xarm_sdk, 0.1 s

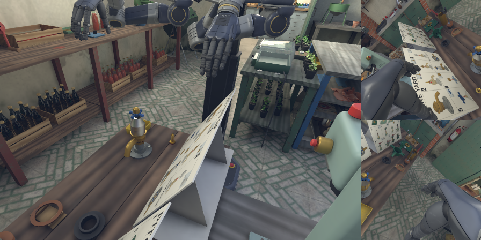R 485 -337 389, 0 0 -100, 100 0 0, 96, tips 15 -12 123, 21 106 124, 4 106 125, -13 107 122, -28 104 102. L 483 81 347, 0 0 -100, -100 0 0, 96, tips 15 12 123, 21 -106 124, 4 -106 125, -13 -107 122, -28 -104 102. Base. Camera 1058 230 546, -76 -32 -56, -41 91 4
right.set_servo_cartesian([485.0, -337.0, 389.3, 179.8, -0.2, 90.0])
right.set_gripper_position(850)
right.move_thumb(14.9, -12.0, 123.1)
right.move_index(21.1, 105.6, 124.2)
right.move_middle(3.9, 106.3, 125.3)
right.move_ring(-12.6, 106.7, 121.6)
right.move_little(-28.2, 104.4, 102.2)
left.set_servo_cartesian([482.8, 80.7, 347.4, -179.8, 0.2, -90.0])
left.set_gripper_position(850)
left.move_thumb(15.1, 12.0, 123.1)
left.move_index(21.1, -105.7, 124.2)
left.move_middle(4.0, -106.2, 125.3)
left.move_ring(-12.5, -106.9, 121.5)
left.move_little(-28.1, -104.4, 102.2)
base.move(0.0, 0.0, 0.0)

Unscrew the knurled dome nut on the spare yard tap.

right.set_servo_cartesian([491.0, -336.1, 387.0, 180.1, -0.1, 90.0])
left.set_servo_cartesian([488.5, 81.5, 344.9, -180.1, 0.1, -90.0])
base.move(26.1, 4.6, 0.0)
